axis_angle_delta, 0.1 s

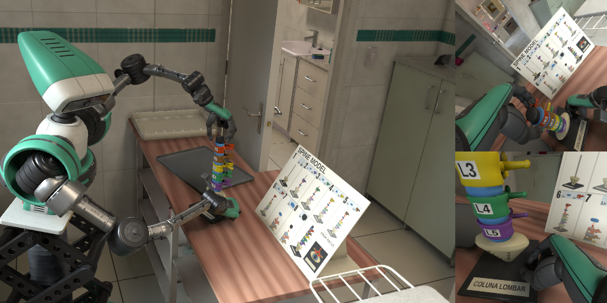R 565 148 24, -25 53 -81, 89 46 2, 3, tips 22 32 123, 17 57 122, 6 44 73, -10 41 65, -21 39 58. L 540 196 309, 0 0 -100, -100 -3 0, 44, tips 15 -17 124, 24 -76 125, 6 -76 126, -10 -41 63, -21 -39 57. Base. Camera 495 -1348 958, 5 91 -41, 100 -2 7

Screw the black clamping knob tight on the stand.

right position: -0.1 -0.3 -1.8; rotation: -0.90 0.42 0.08 1.5; gripper: 1.2; thumb: -0.8 -0.5 0.1; index: -0.2 0.9 0.3; middle: 0.0 0.0 -0.1; ring: 0.0 0.0 -0.1; little: 0.0 0.0 0.0
left position: 0.3 0.1 -0.3; rotation: -0.17 0.98 0.02 0.2; gripper: 4.4; thumb: 0.0 0.0 0.0; index: 0.0 0.0 0.0; middle: 0.0 0.0 0.0; ring: 0.0 0.0 0.2; little: 0.0 0.0 0.2
base: 0.0 0.0 0.0
